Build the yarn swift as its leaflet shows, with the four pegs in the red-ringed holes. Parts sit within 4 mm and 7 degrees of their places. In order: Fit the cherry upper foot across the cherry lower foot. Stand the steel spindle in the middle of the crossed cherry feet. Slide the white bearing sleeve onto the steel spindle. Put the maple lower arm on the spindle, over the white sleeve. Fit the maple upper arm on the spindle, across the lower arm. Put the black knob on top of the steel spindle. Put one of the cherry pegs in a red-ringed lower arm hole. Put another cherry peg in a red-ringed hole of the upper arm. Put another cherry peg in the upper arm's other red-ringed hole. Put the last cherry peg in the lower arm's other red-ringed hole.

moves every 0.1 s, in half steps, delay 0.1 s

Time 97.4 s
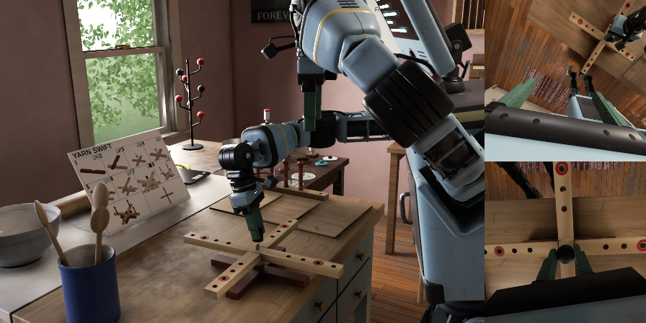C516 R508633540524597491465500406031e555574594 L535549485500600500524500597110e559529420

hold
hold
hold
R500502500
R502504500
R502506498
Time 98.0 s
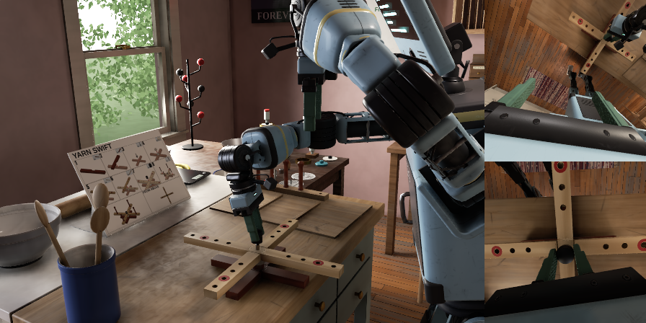C516 R507634540524597491465500406031e555575594 L535548485500600500524500597110e559529420

R504506499
R502508498
R500510500
R500510500
R500510500
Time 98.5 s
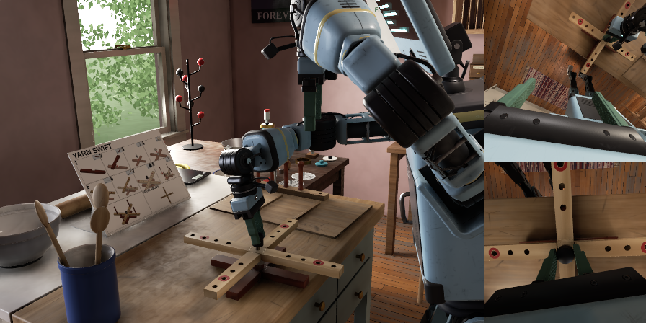C516 R508636540524597491465500406031e555576594 L535548485500600500524500597110e559529420

R500512500
R500514498
R500512498
R502514498
R502520498
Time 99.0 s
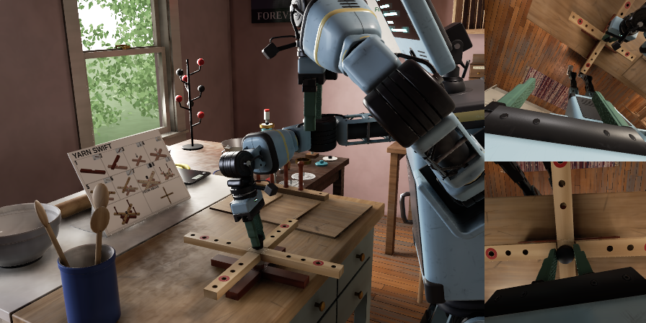C516 R508638540523597491465500406031e555577593 L535548485500600500524500597110e559529420

R500520498
R500522498
R502524498
R502526498
R500526498
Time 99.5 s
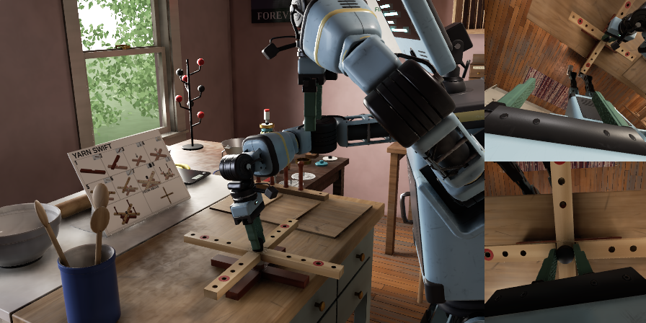C516 R508640540523597490465499406031e555578593 L535549485500600500524500597110e559529420

R500532498
R502536498
R498502500 L494502499
hold
R500502498
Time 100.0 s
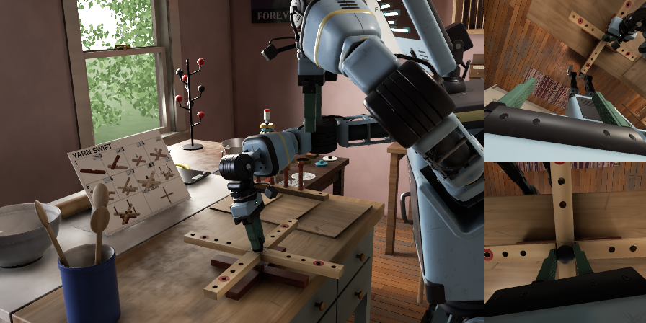C516 R508640540524597490465500406031e555578593 L535549485501600499524500597110e559529420

hold
hold
L500500500
R500502498500500500523
hold
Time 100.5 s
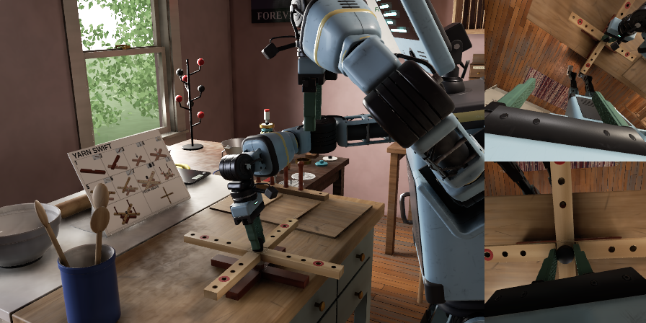C516 R508640540524597491465500406031e555578593 L535549485500600500524500597110e559529420

hold
hold
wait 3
R502500500
R502492500
R500482500
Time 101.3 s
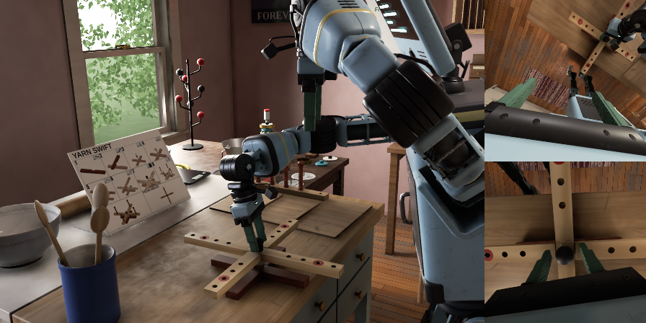C516 R508640540523597491465500406054e555578594 L535549485500600500524500597110e559529420

R498472502
R501464504
R507462524
R516468550
R524474581
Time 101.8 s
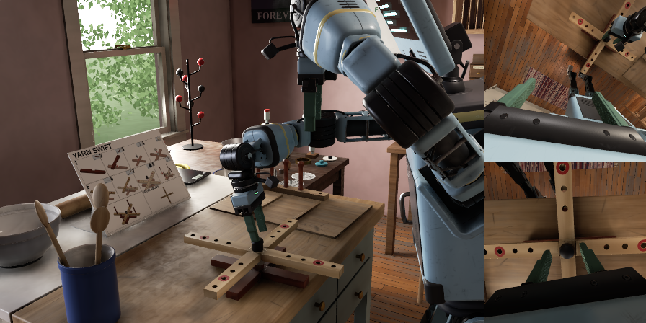C516 R508632542523597491465500406054e555573597 L535549485500600500524500597110e559529420

R530478598500498500500
R533482607500496502500
R533486607502494502500
R533488607502490502500
R533490607503488505500
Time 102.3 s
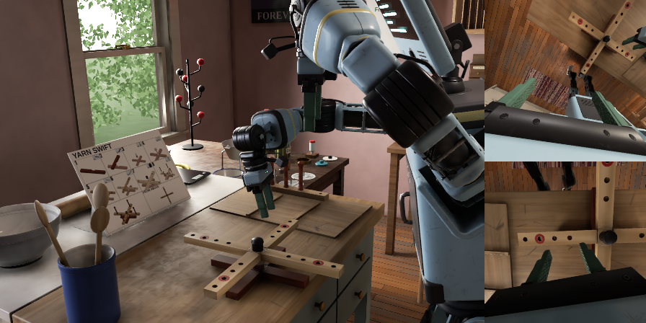C516 R516626567521597492467499406054e561569625 L535549485500600500524500597110e559529420

R532490609503488507500
R532492609503488507497
R532492609501488506500
R530492609501488506500
R530490609501488506500
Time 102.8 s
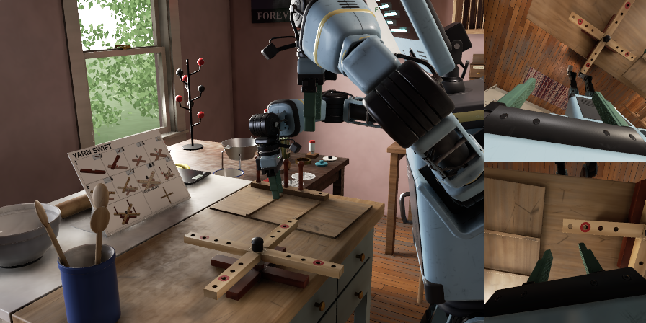C516 R525623600515599496479499402051e579567653 L535549485500600500524500597110e559529420

R531490607503488507497e571490560
R533492607503488507500e574492555
R533492607501488506500e575498551
R531494607501488506500e574502546
R530492609501488506500
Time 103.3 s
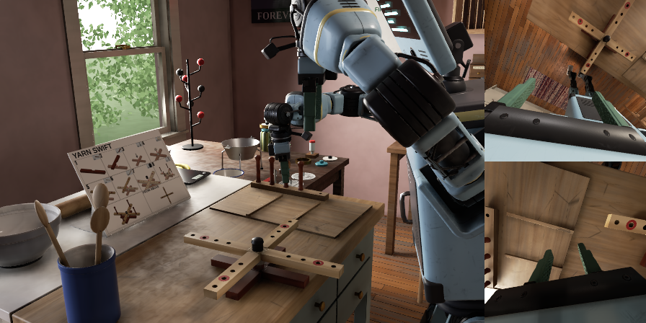C516 R533621626509600498489499401048e596566665 L535549485500600500524500597110e559529420

R530490609501488506500
R531490607501490506497
R531492607501490506500
R533496607501492504500
R532498609501494504500
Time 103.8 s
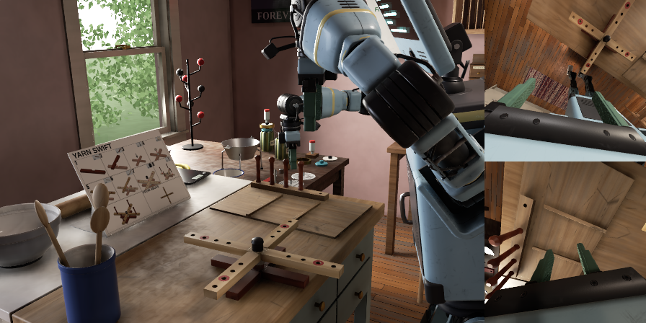C516 R542618658502600499500499400045e618568675 L535549485500600500524500597110e559529420

R531500607500494502500
R530504598500496502500e538498506
R527508587
R522512572
R517520553
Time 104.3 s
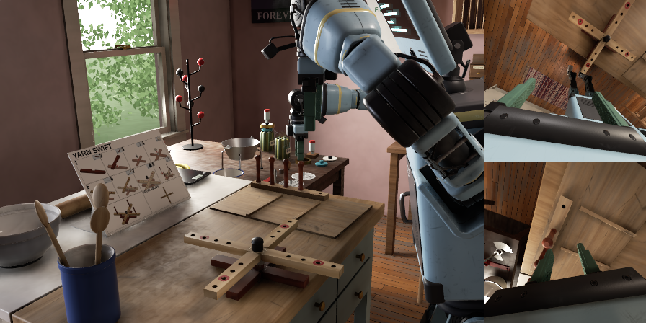C516 R550619684500600499504499400045e628569677 L535548485500600500524500597110e559529420

R508518532
R503514515
R501508504
hold
hold
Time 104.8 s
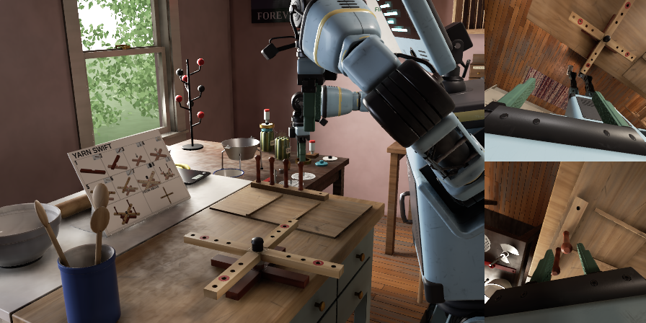C516 R552623691500600499504499400045e628569677 L535549485500600500524500597110e559529420

R499512496
R500524492
R499532494
R500534498
R500528498
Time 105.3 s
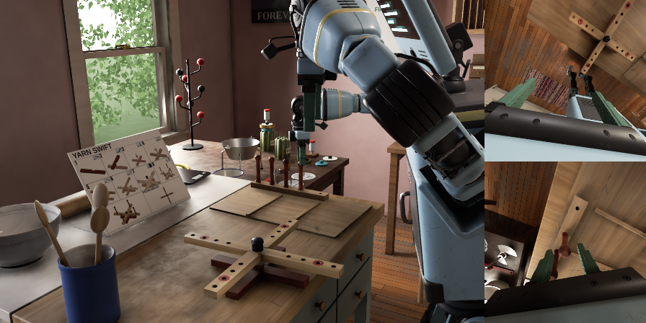C516 R552628689500600499504499400045e628571677 L535549485500600500524500597110e559529420

R500518498
R500508500
hold
hold
R500500500500500500460
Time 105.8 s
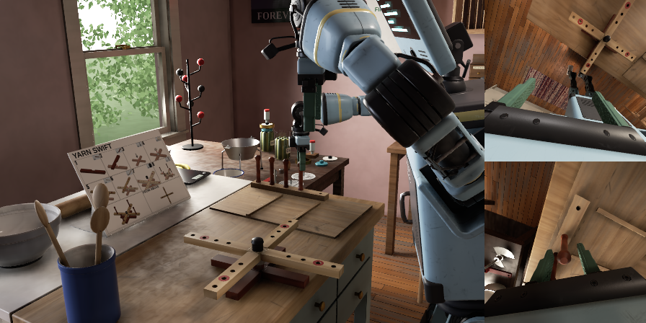C516 R552632689500600499504499400045e628572677 L535549485500600500524500597110e559529420

R500500500500500500460
R500500500500500500460
R500500500500500500472
hold
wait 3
R500492500
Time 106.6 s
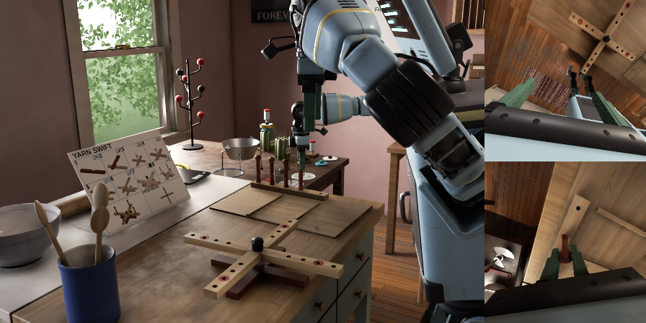C516 R552632689500600499504499400023e628572677 L535549485500600500524500597110e559529420

R500480500
R500468500
R496460497
R488458479
R478458457
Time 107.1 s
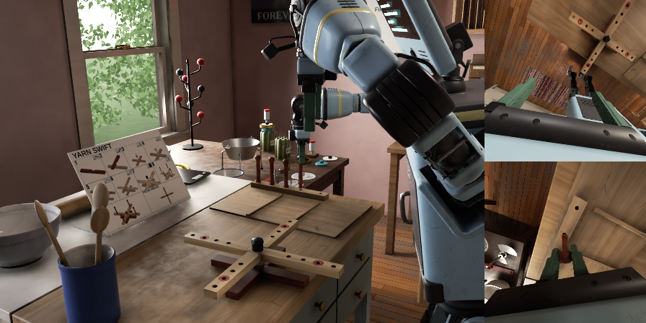C516 R551623688500600499504499400023e628570677 L535549485500600500524500597110e559529420

R469460432500496500500
R462462416500492500500
R458464409500488498500e455480491
R456466407500484500500e450478487
R456470407500482500500e446482485
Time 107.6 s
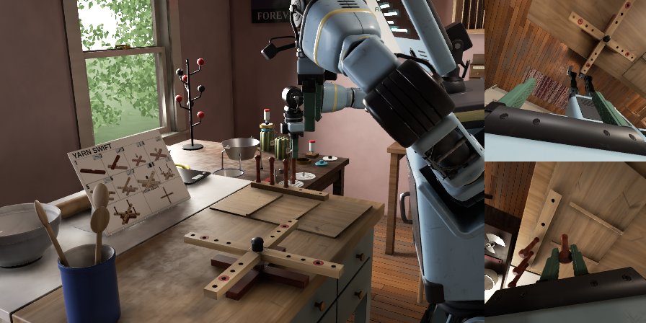C516 R541613666501600500512500401023e618566675 L535549485501600500524500597110e559529420

R456470407500480500500e443482480
R456474407498480500500e439482477
R457472405498480502500
R457474405500478500500
R456470407500478500500
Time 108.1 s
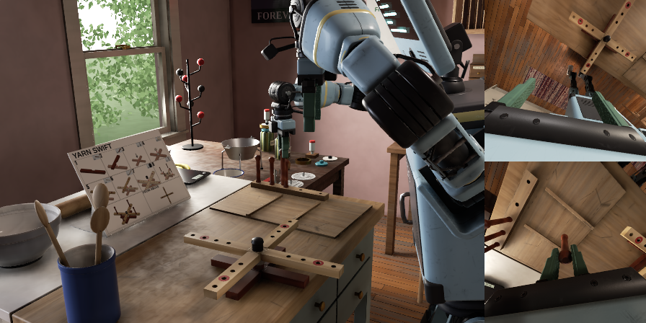C516 R531606643500600499529499404023e605562670 L535549485501600500524500597110e559529420

R456472407500480500500
R456474407498480500500
R455476405498480500500
R455478405500480502500e437478442
R457480405500484502500
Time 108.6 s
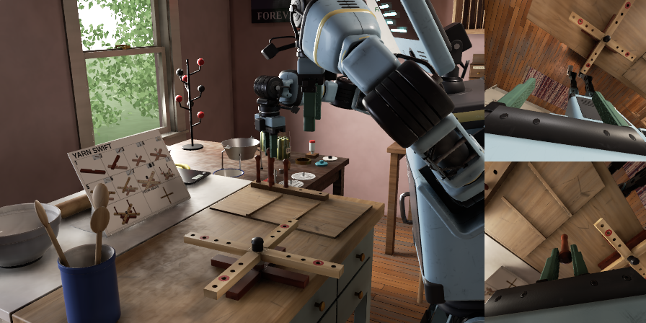C516 R518599615501600499549499413023e583556654 L535549485500600500524500597110e559529420

R458482407500488502500
R461488414
R463492425500496500500
R470500438
R479508455
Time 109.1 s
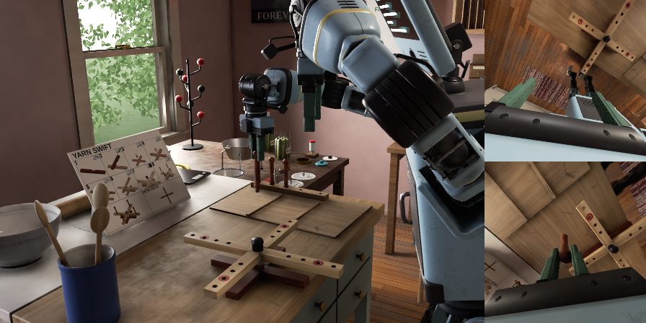C516 R508596594501600499554499416023e572554640 L535549485500600500524500597110e559529420

R487514473
R494514489
hold
R500502500
hold
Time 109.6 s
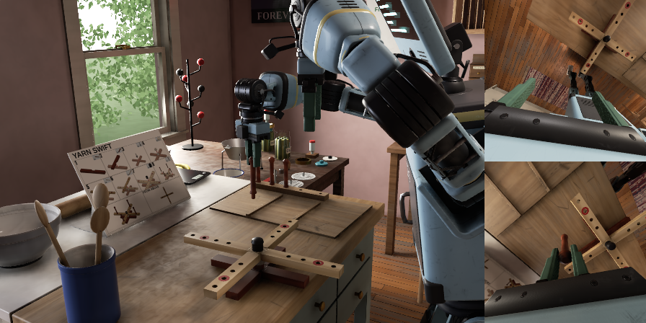C516 R506598589501600499554499416023e568555635 L535549485500600500524500597110e559529420

hold
B501501504
B502503517
B504507534
B506511550
B507513561
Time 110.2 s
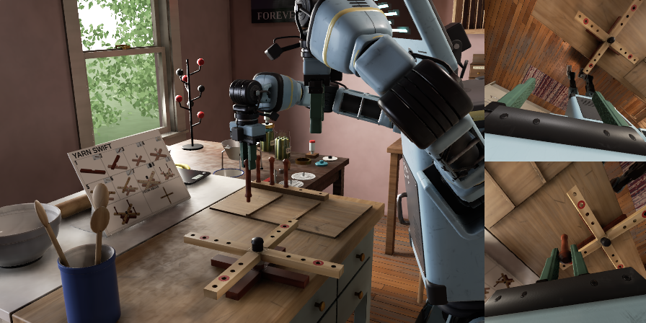C516 R499598577501600499561499421023e557555627 L538548475500600499515501599110e567529412

B507514565
B507514563
B506512555
B505508542
B503505525
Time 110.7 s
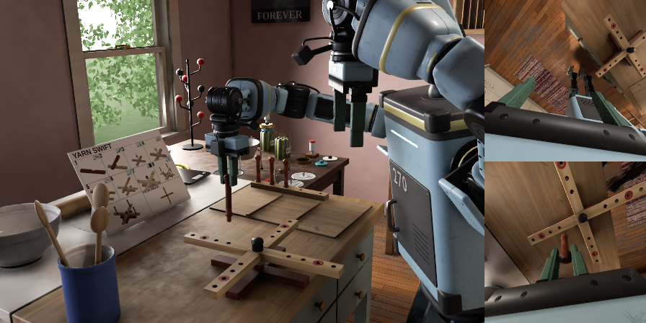C516 R489598544501600500576499435023e536555607 L546549452500600500495500600110e587529399

hold
hold
hold
hold
hold
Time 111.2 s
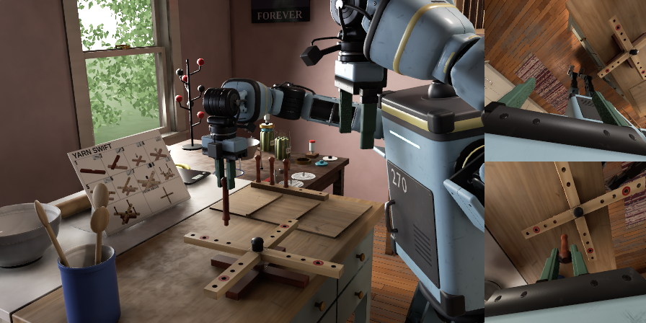C516 R488598540501600499578499437023e532555603 L548549450501600500492500600110e591529396

R498494489500500500509
R498490479502500502500
R499496457502496502509
R498508430500492500509
R495518409500486500509
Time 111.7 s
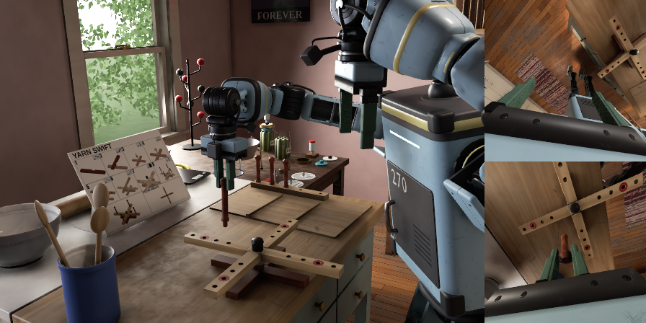C516 R487598531500600500579500439023e531554594 L548549450501600500492500600110e591529396

R495524399500482500509
R496530403500482502509
R497532416500484502500
R497532436500490502509
R498530453
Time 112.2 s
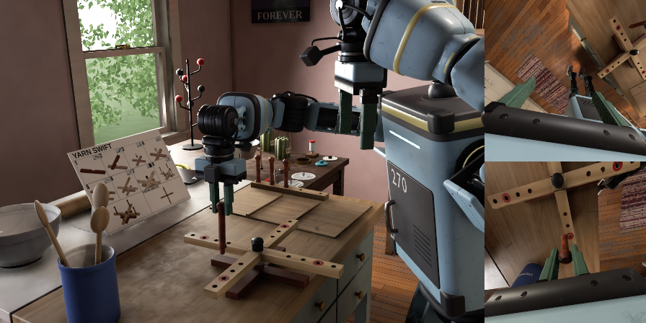C516 R486606508500600500587500451024e531559570 L548549450501600500492500600110e591529396

R498526473500498500500
R498520489
R500510498
hold
hold
